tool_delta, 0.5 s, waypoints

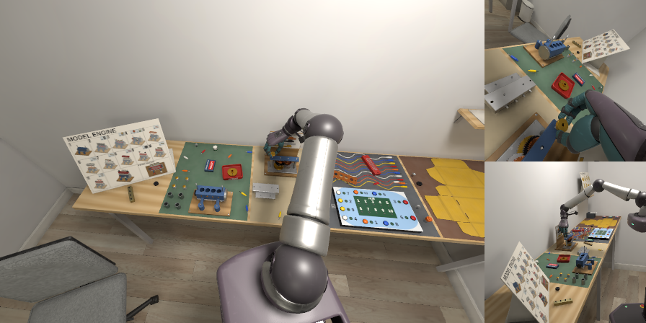R 159 751 660, 0 100 0, -99 0 -15, 15, tips 15 31 124, 24 62 125, 6 61 125, -10 43 56, -22 42 51. Base. Camera 880, 0 78 63, 100 0 0

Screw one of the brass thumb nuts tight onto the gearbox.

R501501505500500500485t501517495i498491497m500492497r500500500l500500500 B500500500
